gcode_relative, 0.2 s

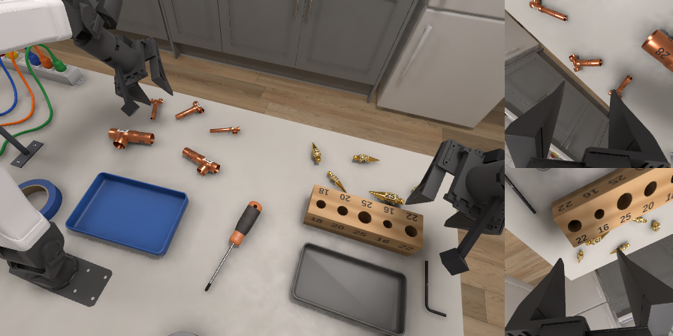R 352 -329 128, 35 18 -92, 13 96 24, 75. L 471 281 106, 45 -24 -86, -35 84 -42, 65. Camera 58 -100 579, 52 17 -84, 33 -95 0

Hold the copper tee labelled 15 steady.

T2 G91 G1 X16.3 Y-4.5 Z-1.5 A5.2 B-2.2 C-11.9 S65.0
